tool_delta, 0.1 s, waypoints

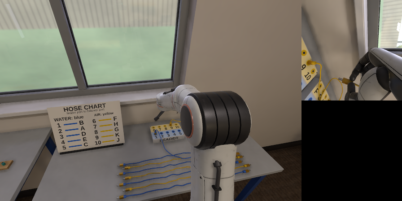R 196 561 740, 69 68 24, -30 -4 95, 0, tips 23 52 155, 26 78 158, 9 64 89, -14 62 79, -32 60 72. Base. Camera 774, 0 56 83, 100 0 0

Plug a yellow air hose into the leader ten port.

R541525546497476493500t504523487i504479486m500500499r500500499l501500501 B500501500
